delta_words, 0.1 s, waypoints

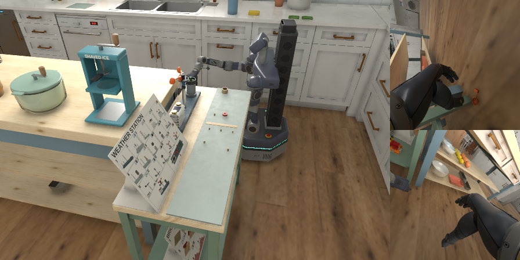R -55 1202 2203, -12 98 -12, -68 -17 -71, 96, tips 15 -12 123, 21 106 124, 4 106 125, -13 107 122, -28 104 102. L 9 1533 1840, -15 82 -56, 91 -10 -39, 47, tips 15 -15 124, 24 -78 126, 6 -78 126, -10 -40 66, -21 -39 59. Base. Camera 1705, -1 61 80, 100 2 0

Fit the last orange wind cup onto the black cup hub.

R up 1 L left 8 down 23 near 26 tipaway 0 open 1t500500500i500500500m500500500r500500499l501500500 B500500500
